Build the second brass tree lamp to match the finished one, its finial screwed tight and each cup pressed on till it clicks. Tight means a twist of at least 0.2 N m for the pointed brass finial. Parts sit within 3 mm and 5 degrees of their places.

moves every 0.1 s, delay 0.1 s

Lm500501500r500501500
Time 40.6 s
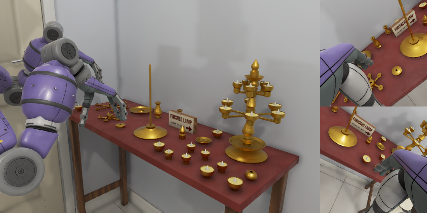C516 R456563433500600500582500557096t515488623i521606624m504606625r487607622e425570370 L424551516500600500418500443096t515512623i521394624m504394625r487393622e355559506

R499505504500499500500t500506501i500494501m500494500r500494500 L499506501500501500500t500494501i500506501m500506500r500506500
R497512511500497500500t500511501i500489501m500488500r500488500 L498514503500502500500t500489501i500511501m500512500r500512500
R494519518500496500500t500511501i500488501m500488500r500488500 L496525506500503500500t500489501i500512501m500512500r500512500
R493523522500494500500t500512500i500488500m500488500r500488500 L494534508500504500500t500488500i500512500m500512500r500512500
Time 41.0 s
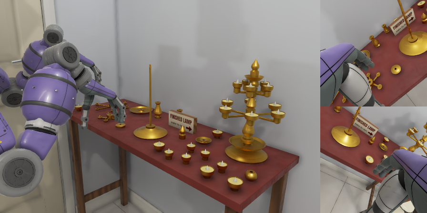C516 R455566436500600500580500560086t515496624i521597626m504598625r487598622e424570370 L423555517500600500417500444086t515504624i521403626m504402625r488402622e353561506

R494521520500495500500t500512500i500489500m500488500r500488500 L493537509500504500500t500488500i500512500m500512500r500512500
R495517515500496500500t500506500i500498500m500498500r500494500 L494536508500504500500t500494500i500502500m500501500r500506500
R497510509t501518500i500491500m500494500r500495500 L496529506500504499500t501481500i500509500m500506500r500505500
R499504503t500503500i500497500 L497521505t500497500i500502500m500503500
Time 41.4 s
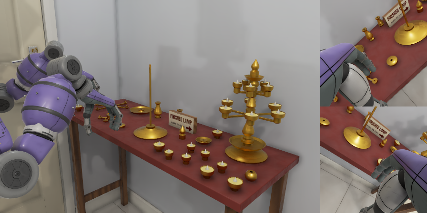C516 R453574443500600499576501565065t515508624i521587626m504588625r488586622e420572371 L421570520500600500414500450065t515492624i521413626m504412625r488414622e341566502

Rt500510500i500493500 L498512503500501500500t500488499i500508499m500506499
R500500500t499495500i500501500 Lt499506500i500499500m500502500
hold
hold
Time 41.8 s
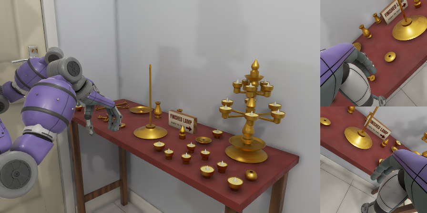C516 R453575444500600500576500565053t515514625i521582626m504583625r488584622e419572371 L420575521500600500413500451052t515485624i521419625m504417625r488416622e337567501

hold
B504499501
B513495504
B525490509
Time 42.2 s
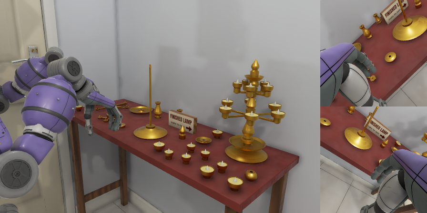C516 R453574444500600500576500565057t515511625i521583626m504583625r488584622e420572371 L420574522500600500413500451058t515490625i521417626m504417625r488416622e337567501

B537485513
B547482516
B554480519
B558479520
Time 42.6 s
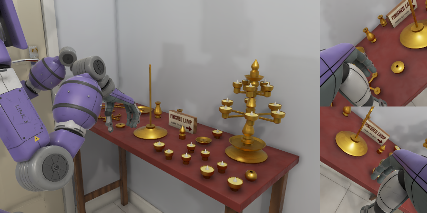C516 R470575453500600500573500568057t515511625i521583626m504583625r488584622e436572377 L434575529500600500415500447058t515490625i521417626m504417625r488416622e349567504

B559478520
B557479520
B550481518
B543484515
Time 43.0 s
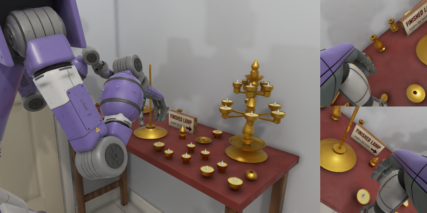C516 R493575468500600499569501572057t515511625i521583626m504583625r488584622e464572390 L452575541500600500418500442058t515490625i521417626m504417625r488416622e369567512

B533488511
B521492507
hold
hold
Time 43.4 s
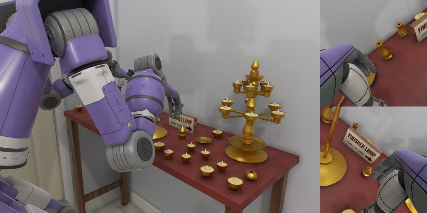C516 R504575476500600499567501574057t515511625i521583626m504583625r488584622e480572398 L462575548500600499420499440058t515490625i521417626m504417625r488416622e381567516

hold
hold
hold
hold
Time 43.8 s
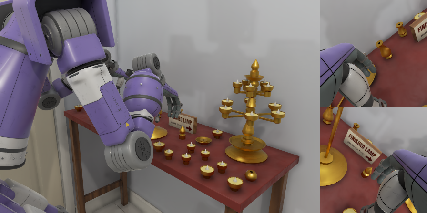C516 R503575475500600500567500574057t515511625i521583626m504583625r488584622e480572398 L461575548500600500420500440058t515490625i521417626m504417625r488416622e381567516

hold
L503503510500499500500
L507507521500498500500
L511511532500498500500
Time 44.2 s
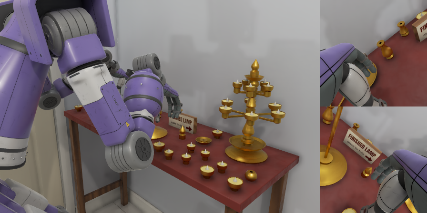C516 R503575475500600500567500574057t515511625i521583626m504583625r488584622e480572398 L462576550500600500421500439058t515490625i521417626m504417625r488416622e381567517

L513513540500497500500
L514515544501496500500
L515515545501496499500
L515514543501497499500
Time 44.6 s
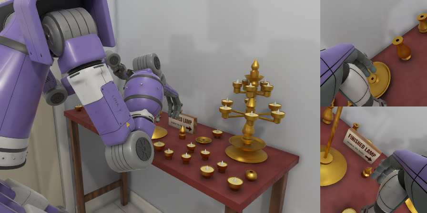C516 R503575475500600500567500574057t515511625i521583626m504583625r488584622e480572398 L468582570499600499424499435058t515490625i521417626m504417625r488416622e389562522

L513513539501497499500
L509510529
L506506519501498500500
L504503509
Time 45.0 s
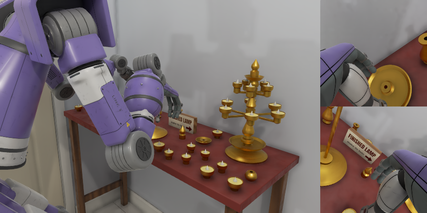C516 R503575475500600500567500574057t515511625i521583626m504583625r488584622e480572398 L472587582500600499426499433058t515490625i521417626m504417625r488416622e394559526

hold
L500500500
hold
Lt501500500i500499500
Lt516493501i501490499m500495501
Lt543470493i502471494m500482502r499490500
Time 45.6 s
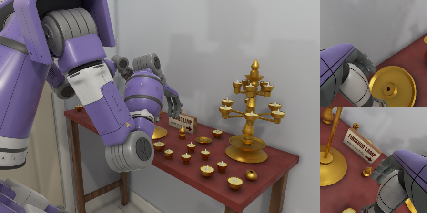C516 R503575475500600500567500574057t515511625i521583626m504583625r488584622e480572398 L473587584500600500427500432058t515490625i521417626m504417625r488416622e396558526

Lt554446477i504452482m500459497r498468496
Lt538430460i504458480m500445484r496450484
Lt500432455i503471480m500456481r496456480
Lt486455469i502486487r498476486
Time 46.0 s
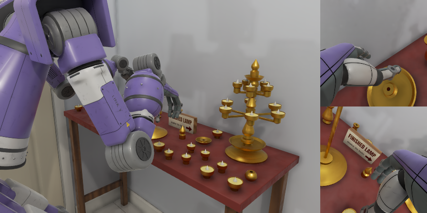C516 R503575475500600500567500574057t515511625i521583626m504583625r488584622e480572398 L473587584500600500427500432052t572442605i525372611m504377623r485385618e396558526

Lt487480486i501497497r499490491
Lt495498500i497507506m500494495r499497497
Lt497514509i494536521m499533510r499514508
Lt489528513i491567523m500579495r503565511
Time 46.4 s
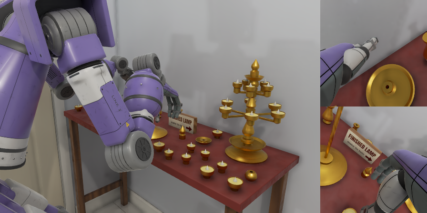C516 R503575475500600500567500574057t515511625i521583626m504583625r488584622e480572398 L472588583499600500427499432020t560399576i525365605m504363616r484363605e395558526

Lt477540508i494576513m502590463r506593480
L500500500t468542496m503559454r506575455
Lt475532492i501524497r504534454
Lt486518496i500506499
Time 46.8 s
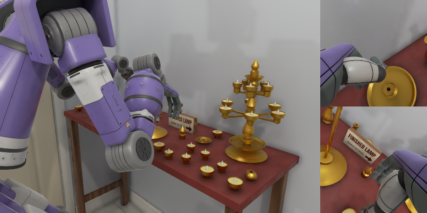C516 R503575475500600500567500574057t515511625i521583626m504583625r488584622e480572398 L473587584500600500427500432000t537437587i516442627m506454588r489454592e396558526

Lt495506498m500501494r501501493
L500502500t497503499i501505499m500500495r500500495
L502510501t498502499i501504499
L504519501t498501499
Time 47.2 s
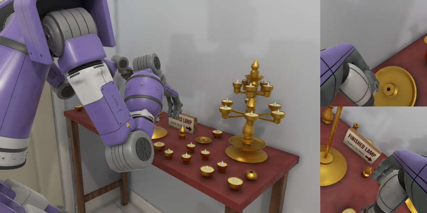C516 R503575475500600500567500574057t515511625i521583626m504583625r488584622e480572398 L473588584500600500427500432000t522455581i517450625m506457575r490460567e396558526

L504522501
L503520501
L502516501
L501512500
